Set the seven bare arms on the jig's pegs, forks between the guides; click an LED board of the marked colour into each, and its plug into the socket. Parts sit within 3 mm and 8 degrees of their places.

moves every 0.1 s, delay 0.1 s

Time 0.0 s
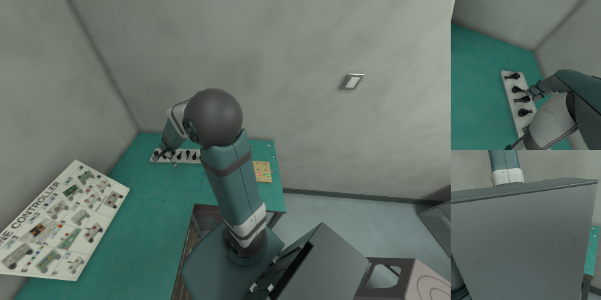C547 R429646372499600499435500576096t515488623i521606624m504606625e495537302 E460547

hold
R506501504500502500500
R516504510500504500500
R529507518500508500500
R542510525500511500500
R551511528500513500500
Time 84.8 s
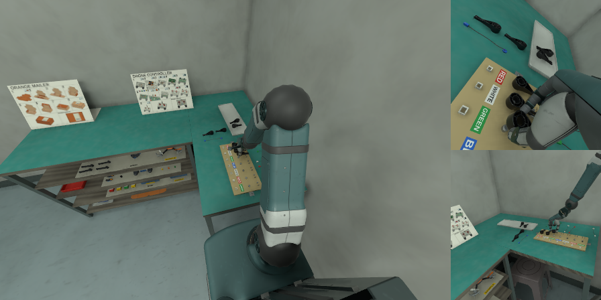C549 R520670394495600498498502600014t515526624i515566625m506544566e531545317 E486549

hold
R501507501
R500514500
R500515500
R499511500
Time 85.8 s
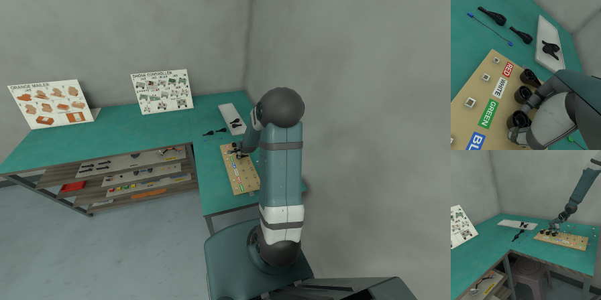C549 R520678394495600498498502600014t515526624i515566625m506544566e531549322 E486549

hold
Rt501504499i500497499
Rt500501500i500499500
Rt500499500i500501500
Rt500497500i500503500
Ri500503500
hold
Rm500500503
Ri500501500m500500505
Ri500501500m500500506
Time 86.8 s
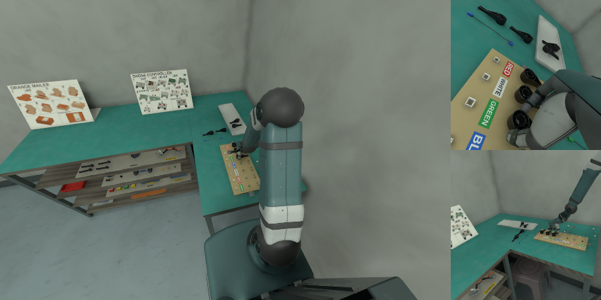C549 R520678394495600498498502600018t515523624i515570625m506543568e531549322 E486549

Rm500500502
R500498500m500500502
R500490500m500500502
R500482501
R500476504500499499500m500500502
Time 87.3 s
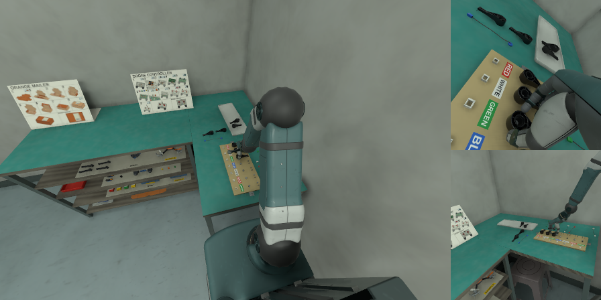C549 R520676394495600498498502600019t515523624i515571625m506543572e531548321 E486549

R499474512
R498480532501498498500
R497489550501496497500
R496495560501495497500
R496495563501496497500
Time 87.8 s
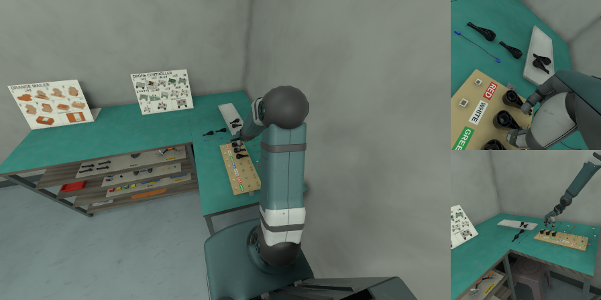C549 R519666410499600498493502600019t515522624i515571625m506543574e530550324 E486549

R497494562501496497500
R498495563502495497500
R498495563502495496500
R498495563502496497500
R499495561502496497500
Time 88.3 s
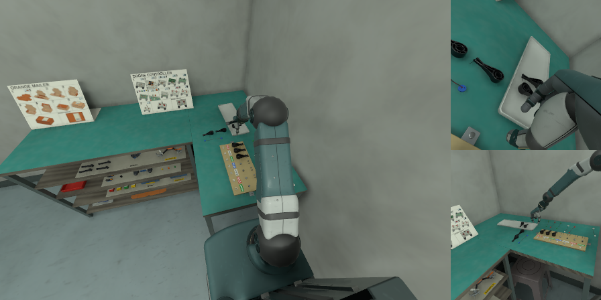C549 R517663439504600499486501599019t515522624i515571625m506543574e529563337 E486549

R499495558502496497500
R499496547502497498500
R500498535502498498500
R501499519
hold
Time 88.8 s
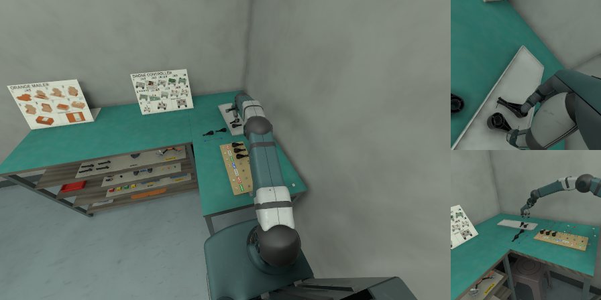C549 R516661467509600501480500598019t515522624i515571625m506543574e528594352 E486549

R500499501
hold
hold
R498512500500499500500t500498500i500503500
R496525499
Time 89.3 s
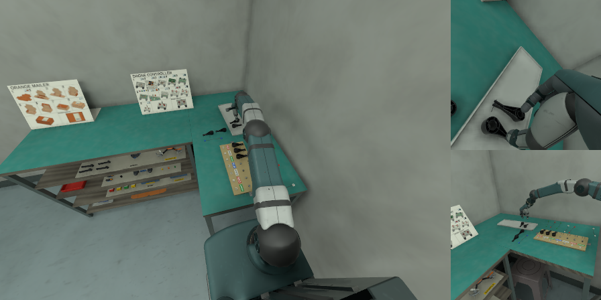C549 R516661468509600502480500598019t515522624i515571625m506543574e528594352 E486549

R495535499i500502500
R495535499500499500500
R497530498
R499522499
R500512500
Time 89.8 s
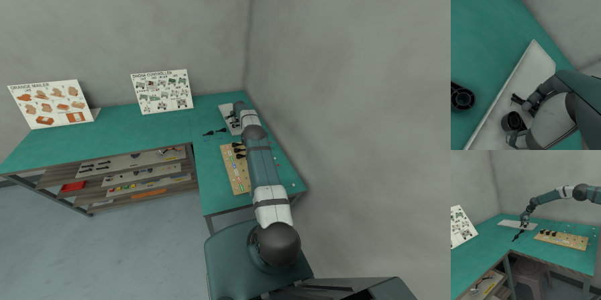C549 R514676467509600502478500598022t515521624i515573625m506543574e527601353 E486549

hold
hold
R500500500
Rt500505500i500496500
hold
Rt500505500i500496500
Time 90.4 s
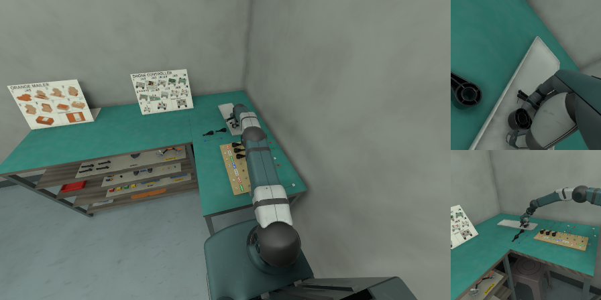C549 R514679467509600502478500598018t515524624i515571625m506543574e527603354 E486549

Rt500504500i500496500
Rt500504500i500496500
Rt500504500i500495500
Rt500502499i500497499
Rt500504499i500496499m500500497
hold
Rt500507499i500494499m500500497
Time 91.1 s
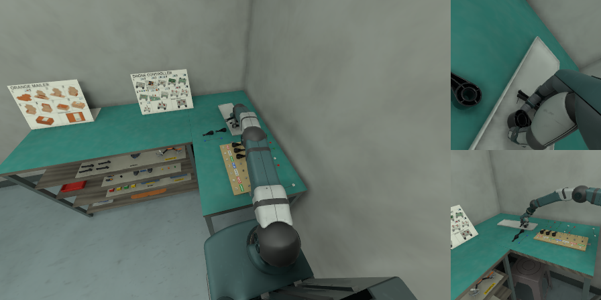C549 R514679467509600502478500598013t515527624i515568625m506543572e527603354 E486549

Rm500500497
hold
Ri501494499m500500497
R500497500
R500486499
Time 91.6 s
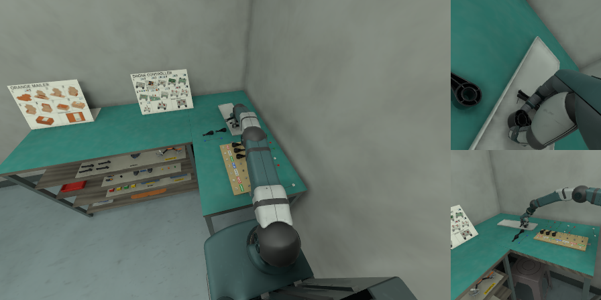C549 R514679467509600502478500598013t515527625i515568626m507543568e527603354 E486549

R500474496m500501498
R502472482500501501500
R503477466
R505484450499502501500
R505493439499503502500
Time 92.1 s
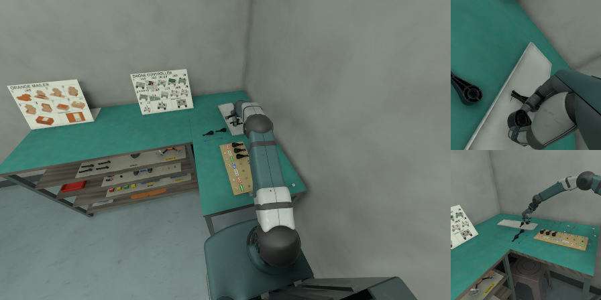C549 R516667454508600502480499598013t515528625i515568626m507544566e528578346 E486549

R506499434499503502500
R506501431498503502500
R507501431498503502500
R507501432498504502500
R507500432498504502500
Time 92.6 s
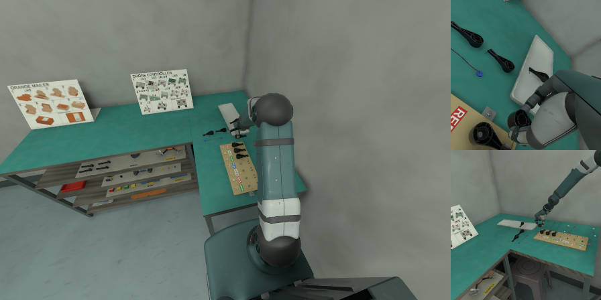C549 R519667422505600502485499599013t515528625i515568626m507544566e530557331 E486549

R506500432498503502500
R506501432498503502500
R507501434498504502500
R506506446
R504513465499502501500
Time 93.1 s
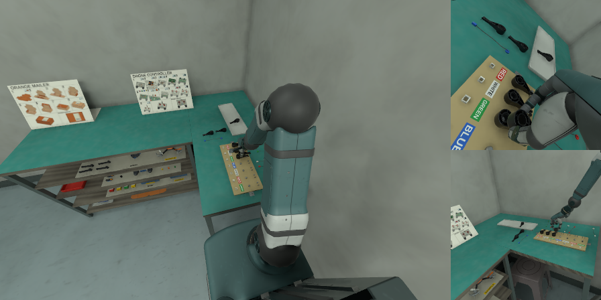C549 R522667388501600500491500600013t515527625i515568626m507544566e532542312 E486549

R501513484
R500507495
R500502499499500500500
hold
hold
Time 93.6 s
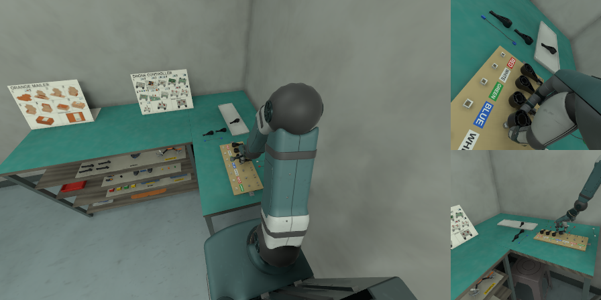C549 R523671381500600499492501600013t515528625i515568626m507544566e532541311 E486549

hold
R500506501499501501500
R500512502499502501500
R500513503500502501500
R500511501
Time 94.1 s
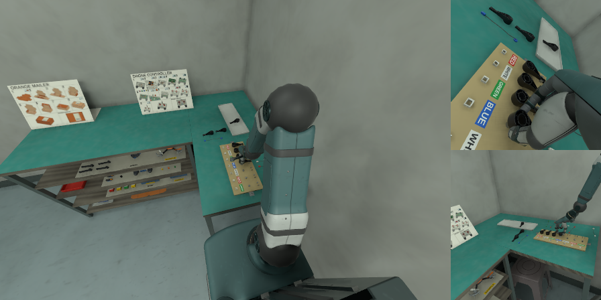C549 R523674381499600498494502600013t515528625i515568626m507544566e532542313 E486549

R500509499500500500500
R499507499
R499504500
R500502500
hold
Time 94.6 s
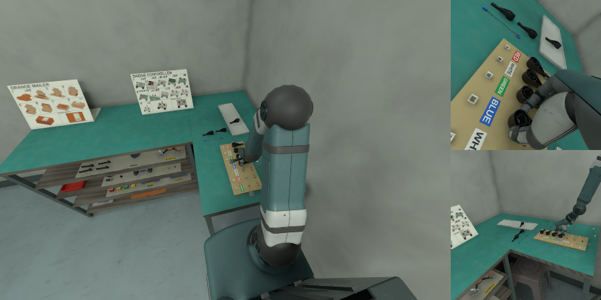C549 R523678381499600498494502600013t515527625i515568626m507544566e532545317 E486549

hold
Rt500504499i501495499
Rt500501500i500498500
Rt500499500i500501500
Rt500497500i500504500
Rt500496500i500504500
Rt500497500
Rt500498500i500501500m500499503
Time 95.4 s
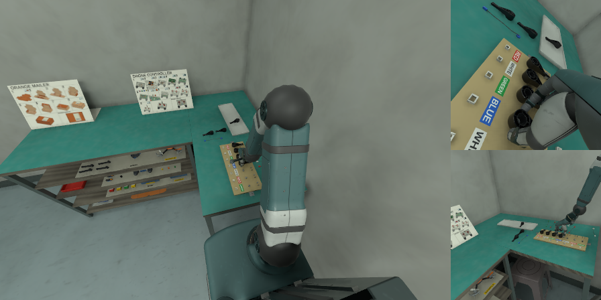C549 R523678381499600498494502600018t515524625i515571626m507544566e532545317 E486549

Rm500499505
Ri500499500m500500506
Rm500500505
Rm500500502
Rm500500502
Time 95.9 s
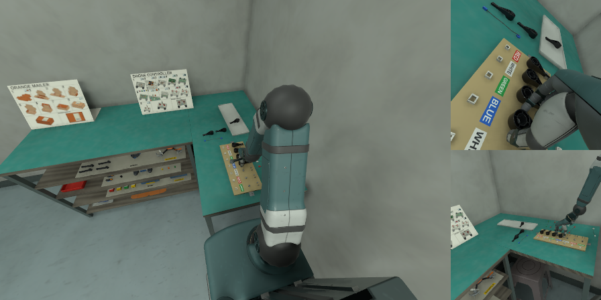C549 R523678381499600498494502600019t515523625i515571626m507544572e532545317 E486549

R500498500
R500490500
R499480501
R497474508500499500500
R492474518500498500500
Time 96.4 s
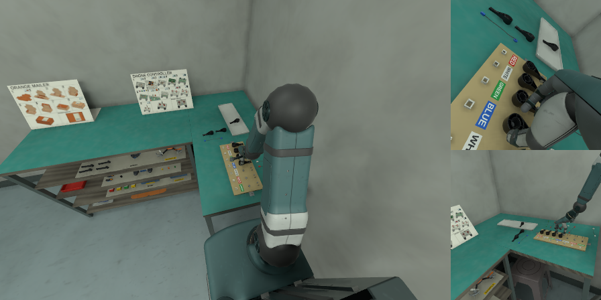C549 R522671383499600498494502600019t515523625i515571626m507543574e532542312 E486549

R483482535500495499500
R475490551501493498500
R469495559501492498500
R466496560501492498500
R463496559501492498500
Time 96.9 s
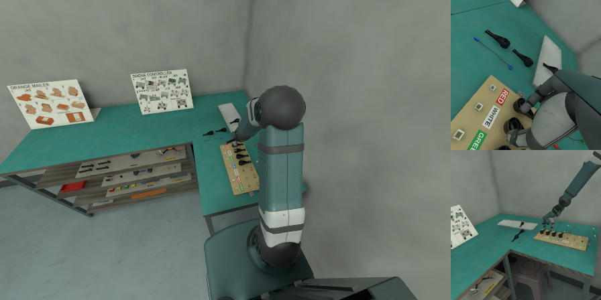C549 R509665408502600499482502598019t515523625i515571626m507543574e527548321 E486549

R461496558501492499500
R459496556502492499500
R458495554502492499500
R457496553502492499500
R457496549502493499500
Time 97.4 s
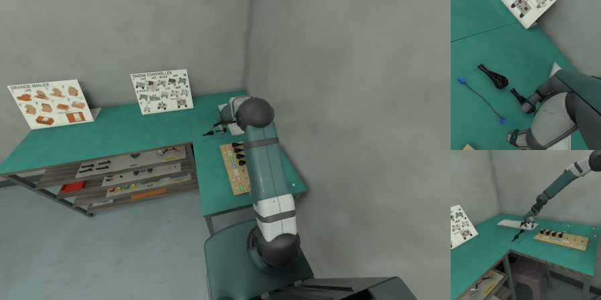C549 R490663434505600500469501595019t515523625i515571626m507543574e520561333 E486549

R464497539502494499500
R474498527502496499500
R485499514501498500500
R494500505
hold
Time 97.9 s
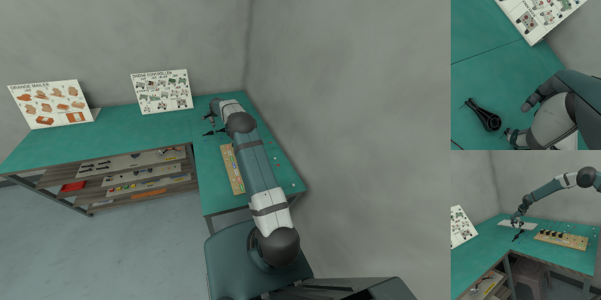C549 R476662449506600502462501593019t515523625i515571626m507543574e512579343 E486549

hold
R498512500501501501500t500498500i500502500
R496525499500502502500
R495534499499502502500
R496534500500502502500
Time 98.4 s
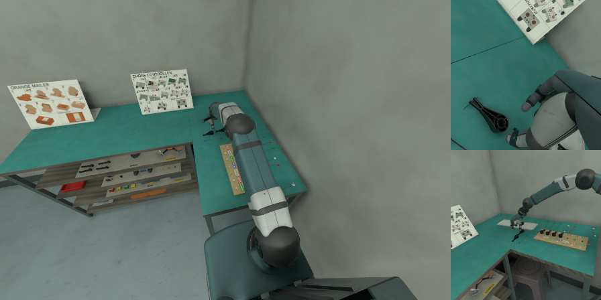C549 R475670449504600501464500593022t515521625i515573626m507544574e511583345 E486549

R497529499
R499522499
R500512500
hold
hold
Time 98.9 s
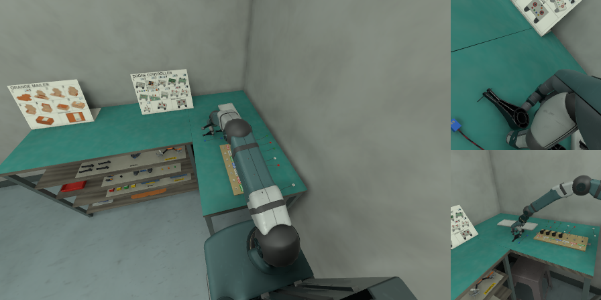C549 R474680449503600502465499594022t515521625i515573626m507544574e510588347 E486549

hold
hold
Rt500506500i500494500
hold
Rt500506500i500494500
Rt500505500i500493500
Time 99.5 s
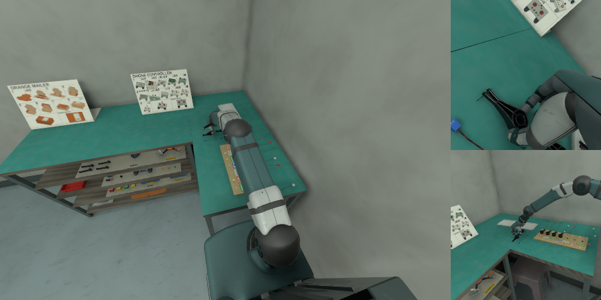C549 R474680449503600502465499594015t515525625i515568626m507544574e510588347 E486549

Rt500503499i500496499
Rt501506498i501494498m500500498
Rm500500497
Rt501508499i501493499
Rt500507499m500500497
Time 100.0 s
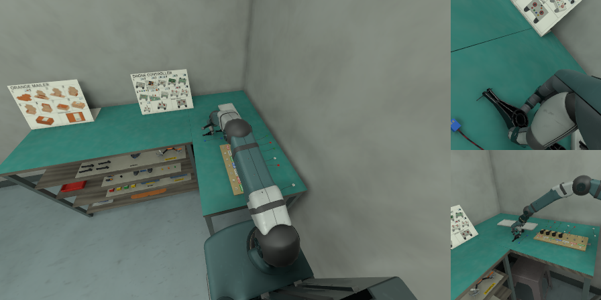C549 R474680449503600502465499594013t515527624i516567625m507544571e510588347 E486549

Rm500500497
hold
R500498500i500492498m500500497
R500487500
R501475499499501500500
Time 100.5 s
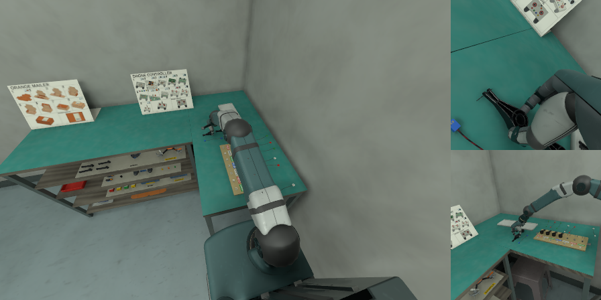C549 R474679448503600502465499594013t515527625i515567626m507544568e511588347 E486549

R504462496497505502500
R510457492494510505500
R520467483487521509500
R529482475481531512500
R532494471479536513500
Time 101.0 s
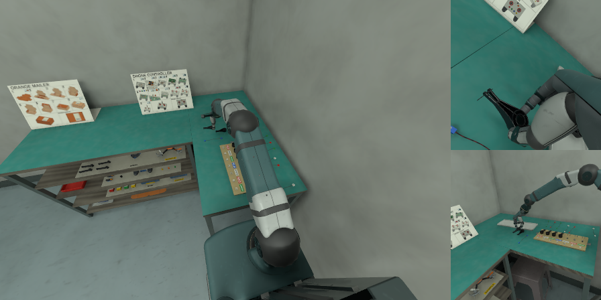C549 R481661441489598486492513599013t515527625i515567626m507544567e515574341 E486549

R533499468480539512500
R532501467480540510500
R531501466480540508500
R530502465480541506500
R530502464481542504500
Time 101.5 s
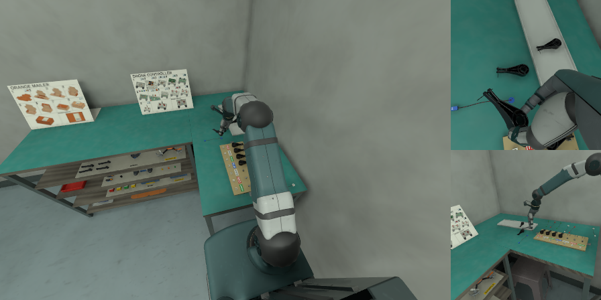C549 R495661425459587473547546576013t515527625i515567626m507544567e521566337 E486549

R528501463482542502500
R527501462482542500500
R525501460482542498500
R524501460482542496500
R522500459482541493500
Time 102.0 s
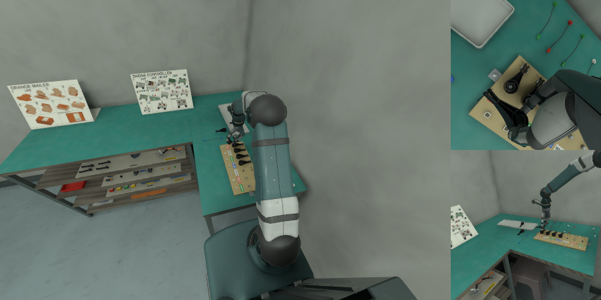C549 R508661406441580487580560507013t515527625i515567626m507544567e527558332 E486549

R520500458482541491500
R518500458482540488500
R517500458482540486500
R515500458482539483500
R513501458482537481500
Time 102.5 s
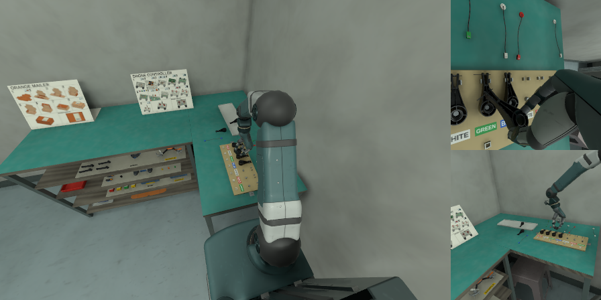C549 R521661383458591502563531428013t515527625i515567626m507544567e530553327 E486549

R511506460484534479500t499507498
R509514465485529480500
R505521478490517487500
R502525492496506495500
R500517499499501499500
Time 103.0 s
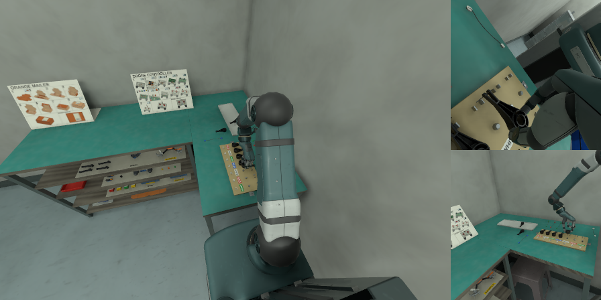C549 R526669368484599496532501405013t514526624i515566626m507544567e529557331 E486549

hold
R499500500500500500500
R500500500
R500501500
R501507501501498502500
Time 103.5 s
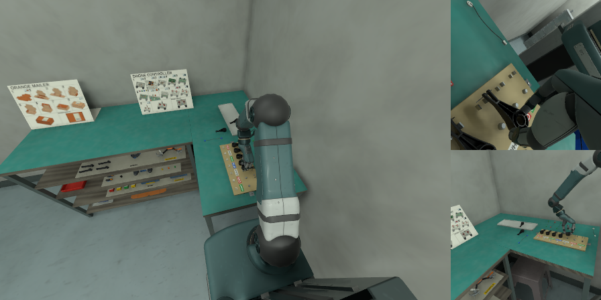C549 R526671369484599495532501405013t514526624i515566626m507544567e529558332 E486549

R502512503501496504500
R502513502
R500511501500499501500
R498510500500499500500
R498508500
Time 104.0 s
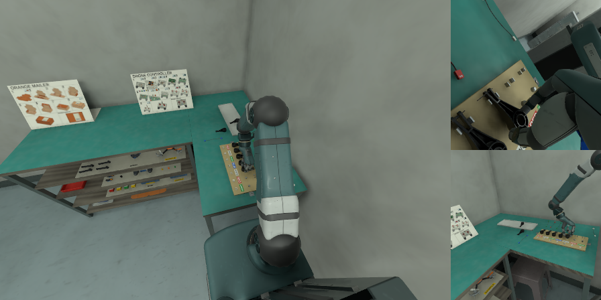C549 R526676369481598495536503407013t514526624i515566626m507544567e529560334 E486549

R499505500
hold
hold
Rt501505500i501494499
Rt500502500i500498500
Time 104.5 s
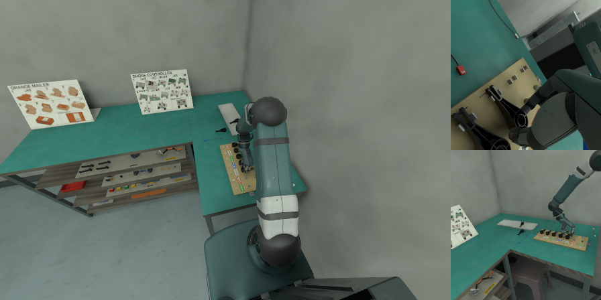C549 R526678369481598495536503407013t514526624i515566626m507544567e529562335 E486549

Rt500499500i500501500
Rt500497500i500503500
Rt500496500i500505500
hold
Rt500499500m500500502
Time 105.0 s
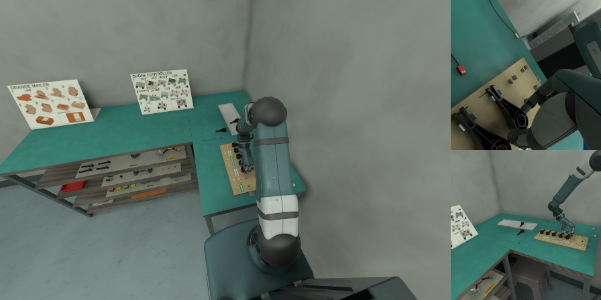C549 R526678369481598495536503407020t514522625i515571626m507544567e529562335 E486549

Rt501500500m500500505
Ri500500499m500500506
Rm500500502
Ri500499500m499500502
Ri500499500m499500502
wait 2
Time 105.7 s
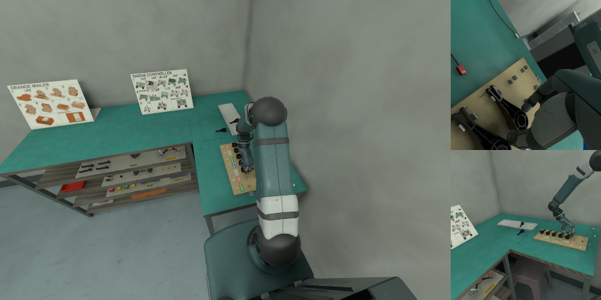C549 R526678369481598495536503407020t515522625i515571625m506543573e529562335 E486549

R500499500
R500491500
R500482500
R500475503502497502500
R499474509504493506500
R497483524509483513500
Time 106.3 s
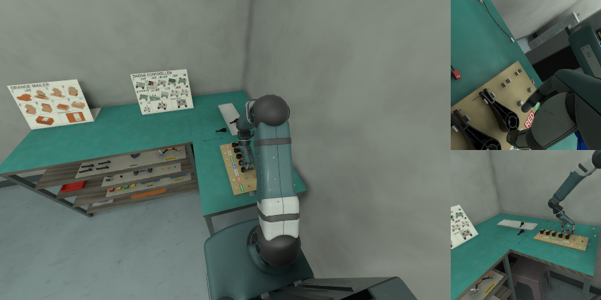C549 R526671370479598496537504407020t515522625i515571625m506543574e529558332 E486549

R495493538514472519500
R494498545516466520500
R494498547518463519500
R493498548519461516500
R491498548519460513500
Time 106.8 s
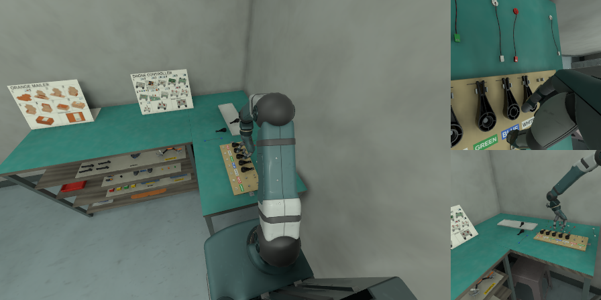C549 R521666391448586499572543446020t515522625i515571625m506543574e531557332 E486549

R490499548519460510500
R489498547519459507500
R488497546519459505500
R487497546519458502500
R486498546519458499500
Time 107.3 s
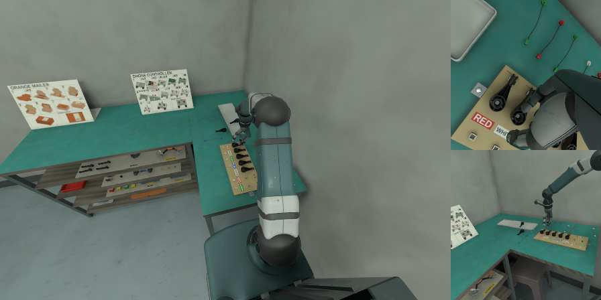C549 R515664415442580483577560523020t515522625i515571625m506543574e530563337 E486549

R485497545519459497500
R484497544520459495500
R483497543520459492500
R482497543520460490500
R481497542520461488500
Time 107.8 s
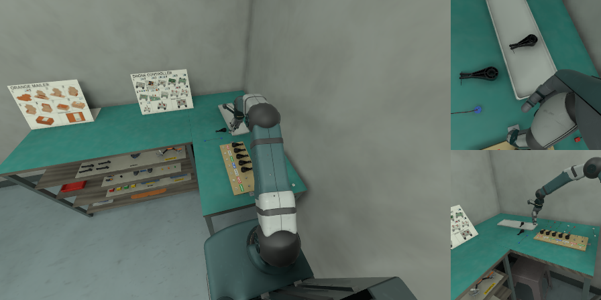C549 R508663438467591476537536586020t515522625i515571625m506543574e526573343 E486549

R481497540520463486500
R482498537519466485500
R485498530516472487500
R489499521512481490500
R493500511507490495500
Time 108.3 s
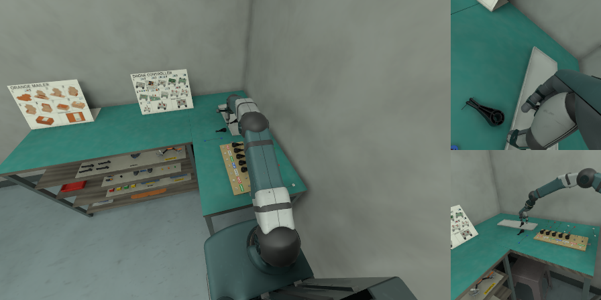C549 R501662457500600496485504599020t515522625i515571625m506543574e522583347 E486549

hold
hold
hold
R497512498500501501500t500498500i500502500
R495525496500501502500
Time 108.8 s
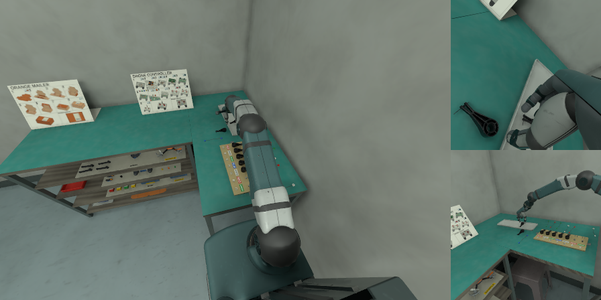C549 R499662459503600501479500598020t515522625i515571625m506543574e522584348 E486549

R494534495500502502500
R495534495500502502500
R497530497
R498523499
R499512500
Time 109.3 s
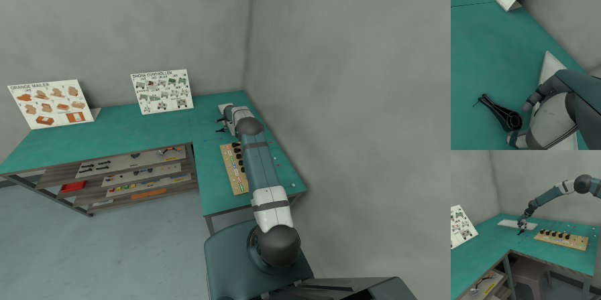C549 R497678457500600500482500598022t515520625i515573625m506543574e520590350 E486549

R500504500
hold
hold
Rt500507500i500495500
hold
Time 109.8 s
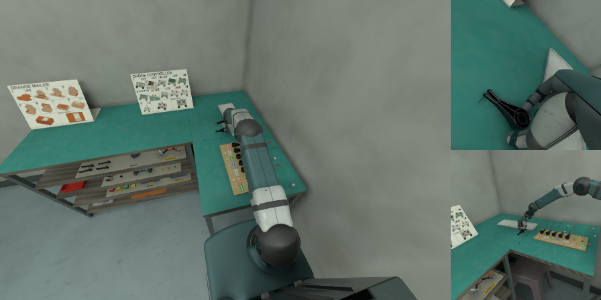C549 R497680457500600500482500598021t515521625i515573625m506543574e520591350 E486549

Ri500495500
Rt500506500i500494500
Rt500501500i500498500
Rt501505499i501495499m500500499
Rt501506498i501494498m500500497
Rt501508498i501493498
Rm500500497
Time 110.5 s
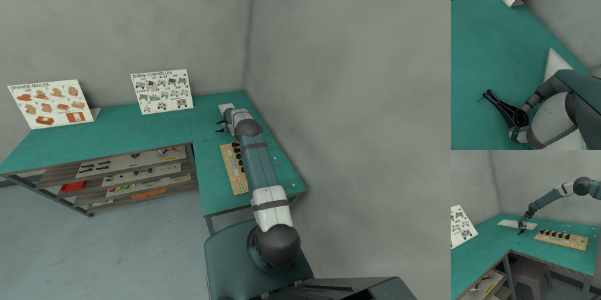C549 R497680457500600500482500598013t515527625i516568625m506543572e520591350 E486549

Rm500500497
Rm500500497
R500493500
R500480500m500501498
R502466497499503502500
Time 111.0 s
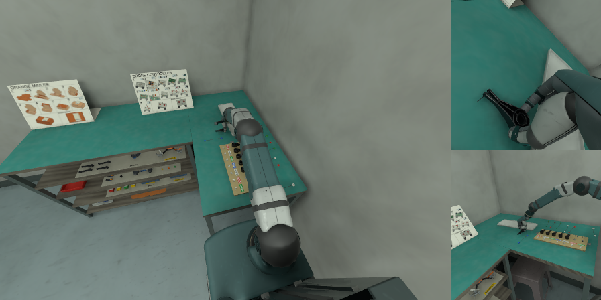C549 R497678457500600500482500598013t515528625i516568625m506544568e520590350 E486549

R505457491496507504500
R511460481491516508500
R518475468484527513500
R523490458480536516500
R524498454479540515500
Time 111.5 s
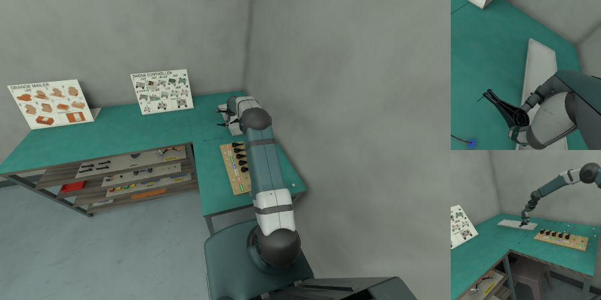C549 R502661446483598487510515598013t515528625i516568625m506545567e523575344 E486549

R523501452479542513500
R522502451480542511500
R522502451480543509500
R521501450480543506500
R519501449480544504500
